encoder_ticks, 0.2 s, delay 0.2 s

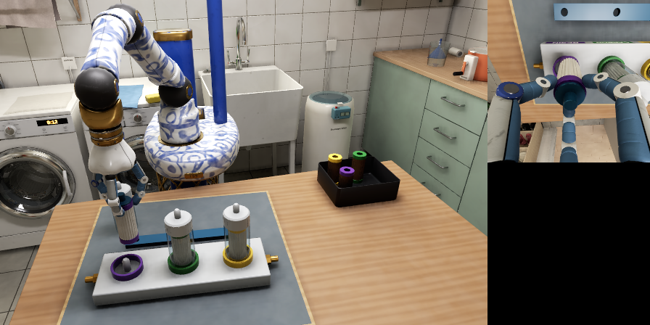R joints 28 39 28 73 -18 72 -60, 594 -108 1064, -1 0 -100, 50 86 -1, 36, tips 0 -25 146, 24 14 146, -22 13 146. Torso joints 583. Base. Camera 1278 70 1507, -88 11 -47, 13 99 -2
2367,2495,2366,2880,1839,2872,1370,36,0,-25,146,24,14,146,-22,13,146,583,0,0,2048

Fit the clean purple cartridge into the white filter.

2343,2557,2351,2797,1822,2880,1369,21,0,-11,141,6,0,136,-6,5,139,583,0,0,2048
